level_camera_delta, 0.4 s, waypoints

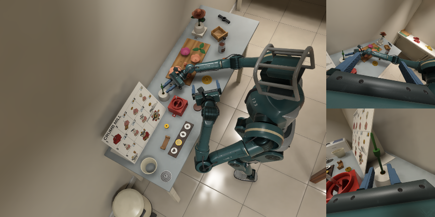R -210 1549 912, -81 26 -52, -54 -1 84, 36. L 40 1196 709, -3 37 93, 99 -12 9, 110. Base. Camera 1635, -13 89 44, 99 15 0

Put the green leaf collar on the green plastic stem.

R548384523525512456528 L500500500 B500500500
